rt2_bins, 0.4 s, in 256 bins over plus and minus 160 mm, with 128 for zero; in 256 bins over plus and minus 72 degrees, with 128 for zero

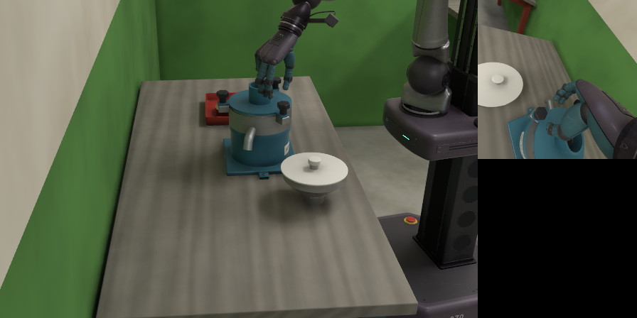R 558 137 227, 0 -1 -100, 87 50 -1, 47, tips 14 16 124, 23 78 125, 7 78 125, -10 41 66, -21 39 60. Base. Camera 996 1455 784, -22 -85 -48, -97 25 0

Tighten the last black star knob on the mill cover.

0 121 133 105 129 128 145 128 128 128 128 128 128 128 128 128 128 128 128 128 128 128 128 128 128 128
